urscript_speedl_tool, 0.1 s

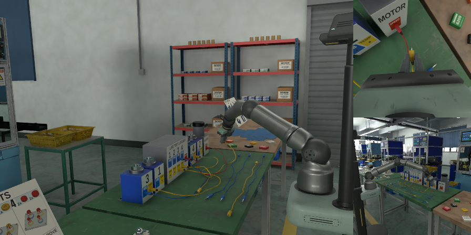R 294 478 2054, -15 86 49, 81 -17 56, 12. Base. Camera 587, 0 15 99, 100 3 0

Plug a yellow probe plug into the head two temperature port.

speedl(in_tool([0.012, -0.154, -0.005, 0.10, 0.09, -0.70]), a=5)
rq_move(254)
set_base([0.000, 0.000, 0.00])
